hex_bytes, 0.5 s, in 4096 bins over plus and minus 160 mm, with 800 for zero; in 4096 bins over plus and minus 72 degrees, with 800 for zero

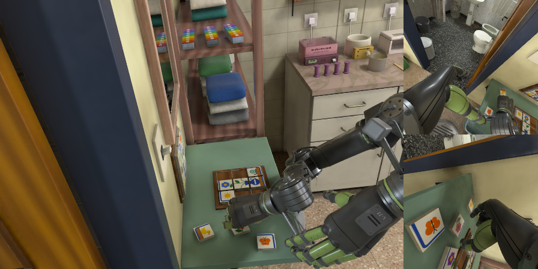R 19 698 627, -19 76 63, -96 0 -29, 38, tips 15 11 124, 15 83 125, 7 44 74, -10 40 65, -21 39 60. L 139 454 394, -37 66 65, 69 -27 67, 96, tips 15 12 123, 21 -106 124, 4 -106 125, -13 -107 122, -28 -104 102. Base. Camera 738, -7 54 84, 99 12 0

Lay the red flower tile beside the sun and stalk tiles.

8267FD8307F88007FC9B5800800800800800800800800800800800800800800800800800800800800800000800800800800800800800800800800800800800800800800800800
